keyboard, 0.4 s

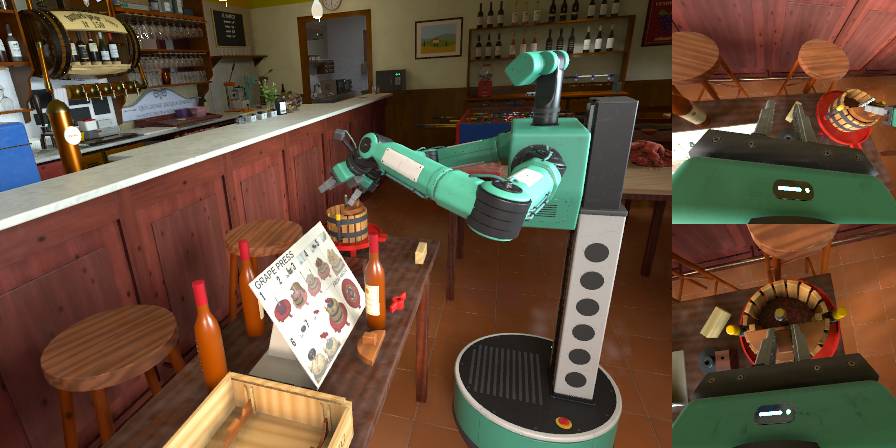R 34 470 1506, -53 82 20, 35 0 94, 22. L -45 322 1179, -66 57 49, 59 -1 81, 28. Base. Camera 665, -2 35 94, 100 6 0

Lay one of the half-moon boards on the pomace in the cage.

R> d1 f26 x21
